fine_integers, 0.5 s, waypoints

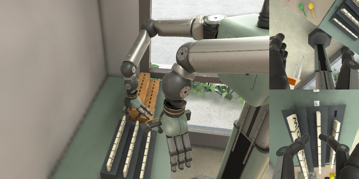R 456 -320 949, -1 -1 -100, -88 47 1, 21, tips 0 -20 145, 23 102 129, 0 19 147, -23 102 129. L 478 164 1250, 0 0 -100, 0 -100 0, 126, tips 0 76 145, 23 -74 147, 0 -74 147, -23 -74 147. Base. Camera 712 567 1796, -24 -78 -58, -95 31 -2
45616,-32000,94913,16033,-26857,-15,2116,0,-2010,14471,2303,10243,12899,0,1876,14658,-2303,10244,12898,47790,16371,124983,-31400,0,29,12610,0,7574,14486,2303,-7409,14653,0,-7409,14653,-2303,-7409,14653,0,0,0

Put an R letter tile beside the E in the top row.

49564,-21498,90351,15916,-26928,102,2174,0,-2092,14464,2303,10187,12954,0,1954,14657,-2303,10188,12954,47808,16488,124977,-31415,10,14,12610,0,7576,14485,2303,-7409,14653,0,-7409,14653,-2303,-7409,14653,-6,-12,-2
